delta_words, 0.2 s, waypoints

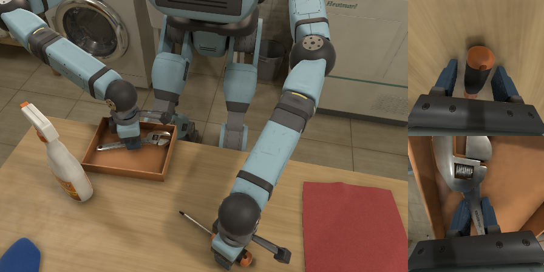R -197 729 582, 0 100 0, 19 0 -98, 22. L 64 733 276, 0 100 0, -62 0 -79, 59. Camera 748, 0 77 64, 100 0 0

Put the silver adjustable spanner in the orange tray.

R ccw 1 open 15 L away 1 close 40
